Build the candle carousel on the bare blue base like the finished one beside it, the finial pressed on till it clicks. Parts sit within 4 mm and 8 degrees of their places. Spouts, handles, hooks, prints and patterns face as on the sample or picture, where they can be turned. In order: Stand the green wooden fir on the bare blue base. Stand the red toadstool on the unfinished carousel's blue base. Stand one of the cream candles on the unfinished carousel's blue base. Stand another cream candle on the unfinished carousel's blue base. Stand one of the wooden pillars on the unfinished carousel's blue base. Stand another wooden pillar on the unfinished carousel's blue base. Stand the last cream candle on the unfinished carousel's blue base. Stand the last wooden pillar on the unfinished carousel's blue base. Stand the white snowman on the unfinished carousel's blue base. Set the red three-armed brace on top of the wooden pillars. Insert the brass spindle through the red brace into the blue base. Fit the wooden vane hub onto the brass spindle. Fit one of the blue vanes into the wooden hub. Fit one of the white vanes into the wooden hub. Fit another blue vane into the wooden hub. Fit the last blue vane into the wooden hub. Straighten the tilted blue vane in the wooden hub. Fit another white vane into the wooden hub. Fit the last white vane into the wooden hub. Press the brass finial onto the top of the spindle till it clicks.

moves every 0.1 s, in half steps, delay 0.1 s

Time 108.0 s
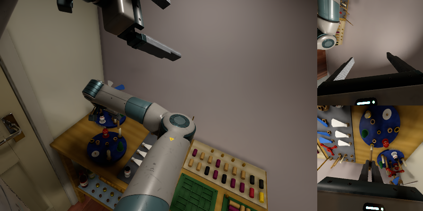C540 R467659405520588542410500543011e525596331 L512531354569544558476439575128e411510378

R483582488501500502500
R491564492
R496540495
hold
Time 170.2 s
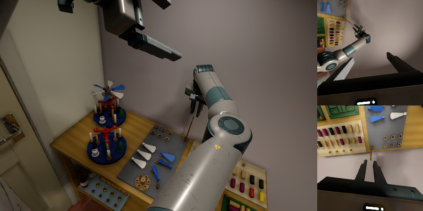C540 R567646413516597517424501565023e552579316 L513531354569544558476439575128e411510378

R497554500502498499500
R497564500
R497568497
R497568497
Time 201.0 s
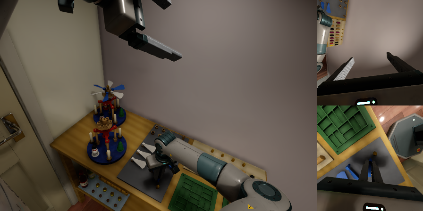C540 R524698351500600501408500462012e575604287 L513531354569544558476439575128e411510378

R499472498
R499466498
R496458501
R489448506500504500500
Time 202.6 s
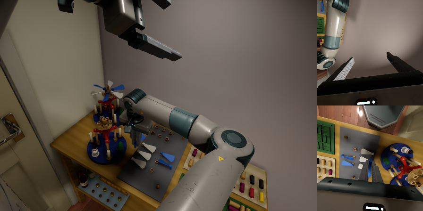C540 R493663374504600507409501540012e556588312 L513531354568544558476439575128e411510378

R411430562507566497500
R411432559506566495500
R411430559506566495500
R411432559505566493500
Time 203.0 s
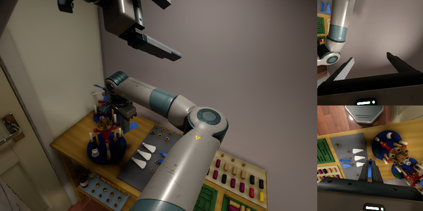C540 R479652384510599508429501571012e541581324 L513531354568544558476439575128e411510378

R414440556505562493500
R421458551503552495500
R436482541505536496500
R459508525
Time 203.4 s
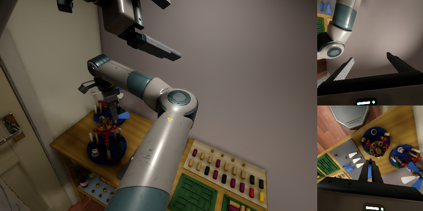C540 R466644393515599505455502589012e522575333 L512531354569544558476439575128e411510378

R479518512503510500500
R491516502
hold
hold
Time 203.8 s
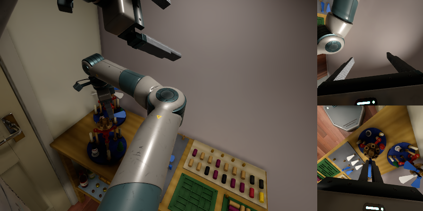C540 R462646395516599506461501592012e515576335 L513531354569544558476439575128e411510378

hold
hold
hold
hold
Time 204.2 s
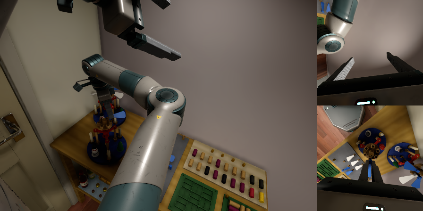C540 R462646395516599506461501592012e515577335 L513531354569544558476439575128e411510378

hold
hold
R502498496
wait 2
R503500495
R503504495
R503508495
R502510496502500499500
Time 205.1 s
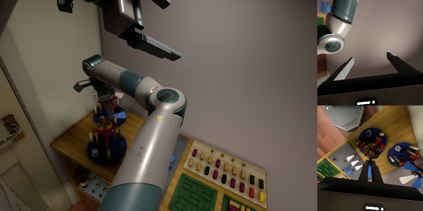C540 R462647395516599506461501592012e516577335 L513531354569544558476439575128e411510378

R502512496
R502512496
R500512497
R500512497
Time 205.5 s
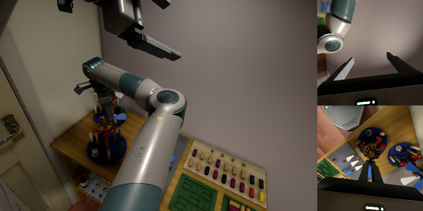C540 R463649395516598506461501592012e516578335 L513531354569544558476439575128e411510378

R500514497
R500514497
R500516497
R500518497
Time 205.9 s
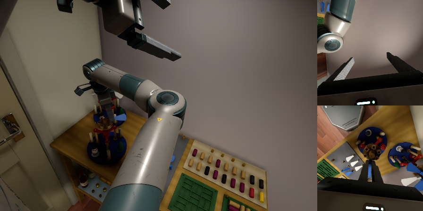C540 R463651395516598506462500592012e516579335 L513531354569544558476439575128e411510378

R499520496
R499520496
R499518496
R500498497
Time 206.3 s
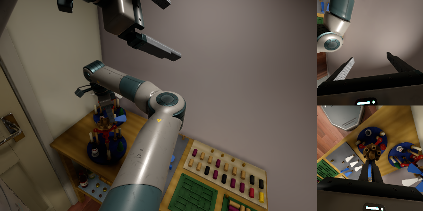C540 R463652395516598507462500592012e516580335 L513531354569544558476439575128e411510378

hold
hold
hold
hold
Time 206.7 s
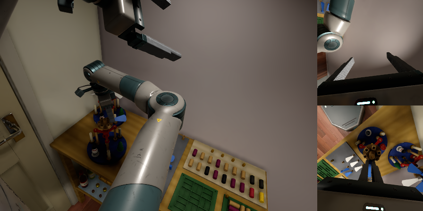C540 R463652395516598506461501592012e516580335 L513531355569544558476439575128e411510378

hold
R499498496500500500510
R500498497
hold
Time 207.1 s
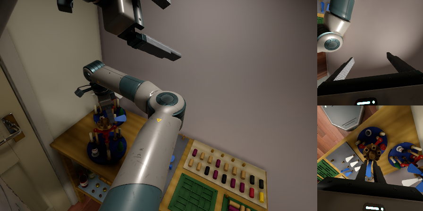C540 R463652395516598506461501592022e516580335 L513531354569544558476439575128e411510378

R500496497
R500484497
R500468497
R505448493501502502500
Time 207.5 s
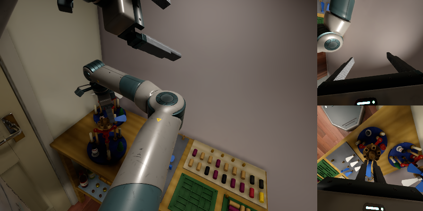C540 R463651395516598506461501592022e516580335 L513531355569544558476439575128e411510378

R513438487500506503500
R531460475500516503500
R550496460499526506500
R565540447498536507500
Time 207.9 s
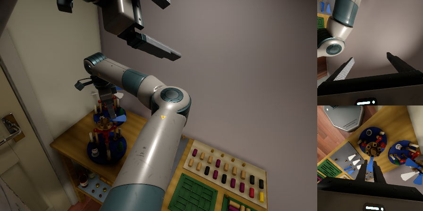C540 R465644393516599505466500594022e518575334 L512531354569544558476439575128e411510378

R576572441498544510500
R578592437497548513500
R578600437497550513500
R575604440500552513500
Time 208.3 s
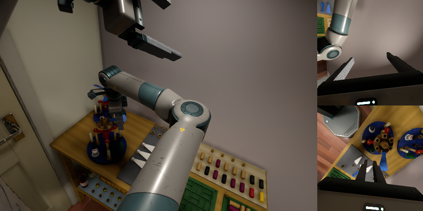C540 R477655385511599502488500599022e531581329 L513531355569544558476439575128e411510378

R572608442502552512500
R565612447502552512500
R558616454502550512500
R544616462500546510500
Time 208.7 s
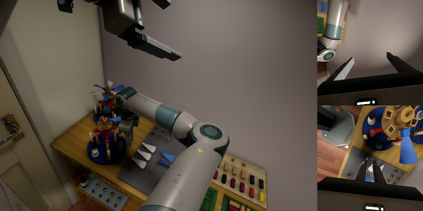C540 R488672377504600500516499599022e545593321 L513531354569544558476439575128e411510378

R531608472502540509500
R519590482502528506500
R510568490
R503540495
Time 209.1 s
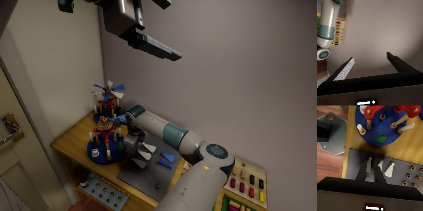C540 R493689373500600500536500593022e552605314 L513531354569544558476439575128e411510378

R500520497
hold
hold
hold
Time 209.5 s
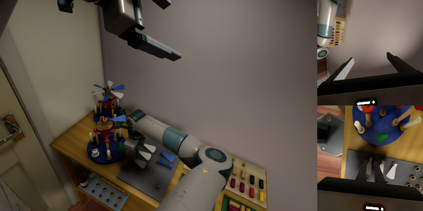C540 R493693372500600500538500593022e552609313 L513531354569544558476439575128e411510378

hold
hold
hold
R497498500
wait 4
R499504498500500500503
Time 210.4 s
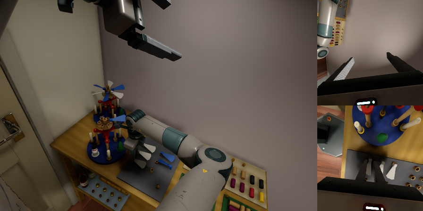C540 R493693373500600500538500593022e552609313 L513531354569544558476439575128e411510378

R499512498
R499520498
R500524497499500498500
R500524497
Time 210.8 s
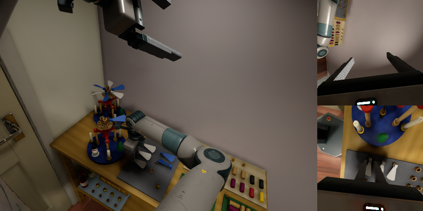C540 R493695373499600500538500593025e551610313 L513531354569544558476439575128e411510378

R499518498
R499510498
R499504498
hold
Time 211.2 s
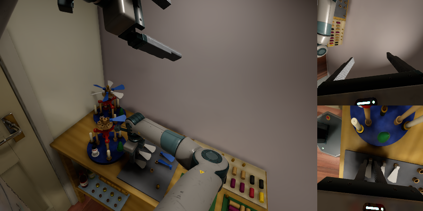C540 R493698373500600500538500593025e550612313 L513531354569544558476439575128e411510378

hold
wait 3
R499498498500500500475
hold
hold
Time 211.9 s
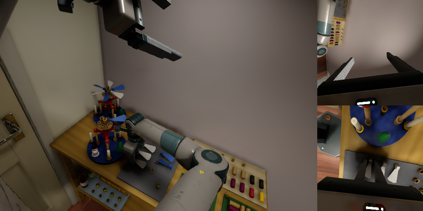C540 R493698373500600500538500593017e550612313 L513531354569544558476439575128e411510378

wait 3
R499492498
R499482498
R499470498
R499464498
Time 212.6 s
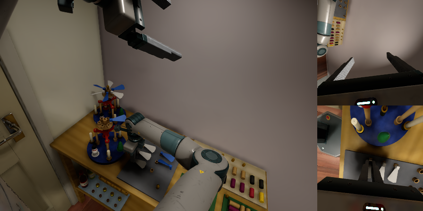C540 R493697373500600499538500593012e550611313 L513531354569544558476439575128e411510378

R496454498
R493442501500502500500
R484422505499506498500
R469400512500512497500
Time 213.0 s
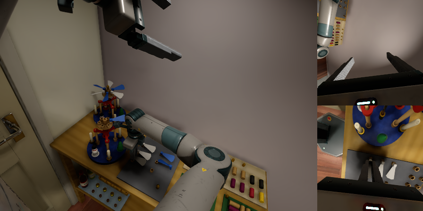C540 R493691373500600500538500593012e551608314 L513531354569544558476439575128e411510378

R449384520499516496500
R433376528499520496500
R421376533496522495500
R415378535496522495500
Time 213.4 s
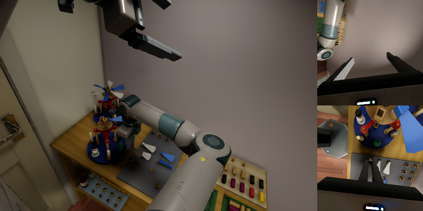C540 R486674376502600500545500589012e547598319 L513531354569544558476439575128e411510378

R412378538496522495500
R412378538499520496500
R414390536499520496500
R418408533499516496500
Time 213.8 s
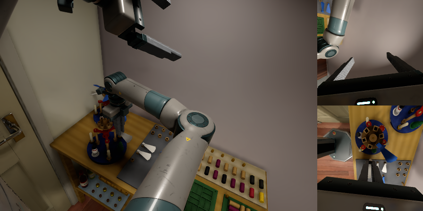C540 R473655382504600497555500583012e534587328 L513531354569544558476439575128e411510378

R435442524499512498500
R456482515
R478508508500504500500
hold
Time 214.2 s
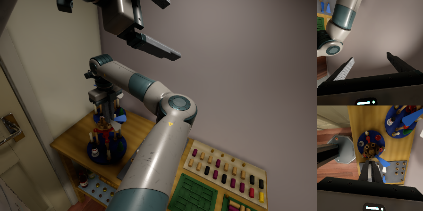C540 R462645387505600496561500579012e522580333 L512531354569544558476439575128e411510378

R499508498
hold
hold
hold
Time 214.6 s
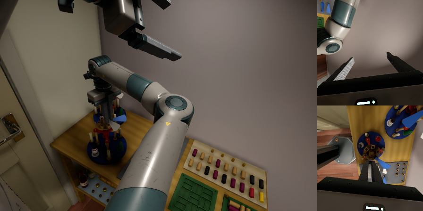C540 R461646388505600496562500578012e521581334 L513531354569544558476439575128e411510378

hold
hold
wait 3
R502498496
hold
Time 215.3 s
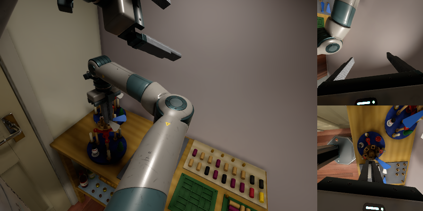C540 R461647387505600496562500579012e521581334 L513531354569544558476439575128e411510378

hold
R502500496
R502502493501502502500
R502506493
R502510493
R502512496
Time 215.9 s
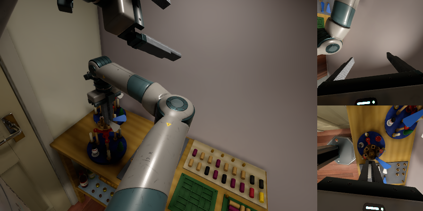C540 R461647387505600496562500578012e521581334 L513531354569544558476439575128e411510378

R500512497
R500512497
R500512497503498500500
R500512497
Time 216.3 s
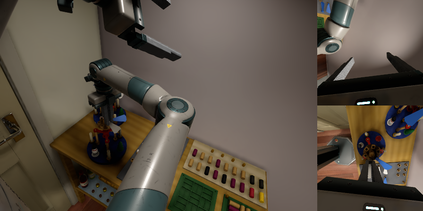C540 R461649387505600496563500578012e522583333 L513531354569544558476439575128e411510378

R500514497
R500516497500498500500
R502516499
R502518499
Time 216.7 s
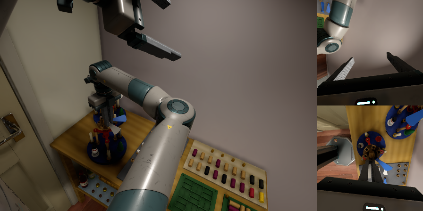C540 R461651387504600497562500579012e522584333 L513531354569544558476439575128e411510378

R502518499
R500516497
hold
R500498497
